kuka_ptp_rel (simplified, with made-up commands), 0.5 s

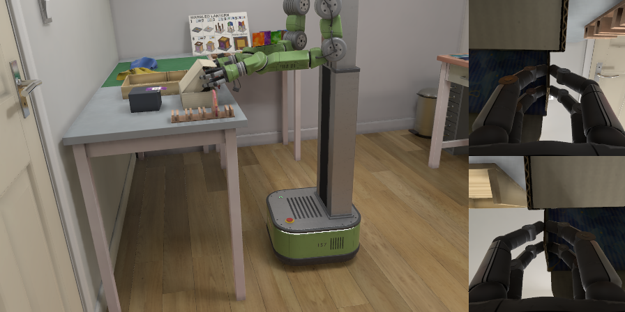R joints -34 -22 14 98 106 37 149, 536 -32 1007, 97 9 -22, -9 100 0, 0, tips 18 -10 144, 18 5 145, -18 7 144, -18 -8 146. L joints -10 -29 7 110 -49 -21 -29, 517 184 1009, 97 8 -21, -8 100 1, 0, tips 18 9 146, 18 -5 146, -18 -6 146, -18 8 146. Torso joints 841. Base. Camera 501 1908 1357, -5 -93 -38, -100 8 -6

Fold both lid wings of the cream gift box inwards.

R: PTP_REL {A1 0.04, A2 0.26, A3 -0.77, A4 -0.20, A5 -2.17, A6 -0.80, A7 2.47}
L: PTP_REL {A1 0.07, A2 0.54, A3 -1.38, A4 -0.05, A5 -4.31, A6 1.23, A7 3.57}
